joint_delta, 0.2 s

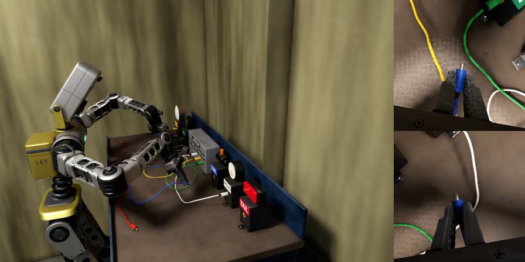R joints 85 58 -76 107 -114 93 -107, 506 -308 93, 38 -20 -90, -46 -89 0, 12. L joints 110 42 -110 100 -101 85 -81, 520 245 93, 31 28 -91, 67 -74 0, 12. Torso joints 442. Base. Camera 254 -1379 699, 27 91 -33, 95 -29 -4

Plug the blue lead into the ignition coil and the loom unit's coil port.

R502459499460502478445488 L488473512473497465418488 B500500500
